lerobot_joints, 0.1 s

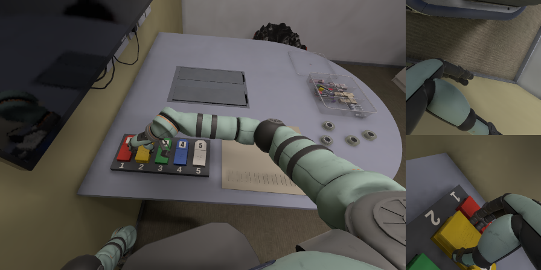R joints 63 25 -62 88 -134 56 160, 487 78 800, 6 9 -99, 29 95 10, 40, tips 12 12 104, 16 65 105, 3 65 105. L joints 24 1 -1 11 11 -89 1, 109 305 468, -79 60 -5, 8 19 98, 81, tips 13 10 103, 18 -89 104, 3 -90 105. Torso joints 214. Base. Head -17 46. Camera 151 -23 1326, 54 -21 -81, -29 -96 5
{"right_j1.pos": 63.1, "right_j2.pos": 25.5, "right_j3.pos": -62.2, "right_j4.pos": 88.0, "right_j5.pos": -134.5, "right_j6.pos": 55.7, "right_j7.pos": 159.7, "right_grip.pos": 49, "right_thumb_x.pos": 12.3, "right_thumb_y.pos": 12.5, "right_thumb_z.pos": 104.5, "right_index_x.pos": 16.5, "right_index_y.pos": 64.8, "right_index_z.pos": 105.0, "right_middle_x.pos": 2.8, "right_middle_y.pos": 64.7, "right_middle_z.pos": 105.3, "left_j1.pos": 24.4, "left_j2.pos": 0.9, "left_j3.pos": -1.0, "left_j4.pos": 11.0, "left_j5.pos": 10.7, "left_j6.pos": -88.7, "left_j7.pos": 1.1, "left_grip.pos": 100, "left_thumb_x.pos": 12.8, "left_thumb_y.pos": 10.3, "left_thumb_z.pos": 103.3, "left_index_x.pos": 17.8, "left_index_y.pos": -89.0, "left_index_z.pos": 104.3, "left_middle_x.pos": 3.5, "left_middle_y.pos": -89.5, "left_middle_z.pos": 105.3, "t1.pos": 214.4, "forward.pos": 0.0, "left.pos": 0.0, "turn_left.pos": 0.0, "pan.pos": -17.2, "tilt.pos": 45.8}

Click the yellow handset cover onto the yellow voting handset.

{"right_j1.pos": 62.9, "right_j2.pos": 25.1, "right_j3.pos": -62.2, "right_j4.pos": 87.3, "right_j5.pos": -134.3, "right_j6.pos": 55.3, "right_j7.pos": 159.3, "right_grip.pos": 31, "right_thumb_x.pos": 14.7, "right_thumb_y.pos": 46.5, "right_thumb_z.pos": 93.5, "right_index_x.pos": 16.6, "right_index_y.pos": 41.7, "right_index_z.pos": 99.1, "right_middle_x.pos": 3.7, "right_middle_y.pos": 51.4, "right_middle_z.pos": 101.8, "left_j1.pos": 24.4, "left_j2.pos": 0.9, "left_j3.pos": -1.0, "left_j4.pos": 10.9, "left_j5.pos": 10.7, "left_j6.pos": -88.7, "left_j7.pos": 1.1, "left_grip.pos": 100, "left_thumb_x.pos": 12.8, "left_thumb_y.pos": 10.3, "left_thumb_z.pos": 103.3, "left_index_x.pos": 17.8, "left_index_y.pos": -89.0, "left_index_z.pos": 104.3, "left_middle_x.pos": 3.5, "left_middle_y.pos": -89.5, "left_middle_z.pos": 105.3, "t1.pos": 214.4, "forward.pos": 0.0, "left.pos": 0.0, "turn_left.pos": 0.0, "pan.pos": -17.2, "tilt.pos": 45.8}
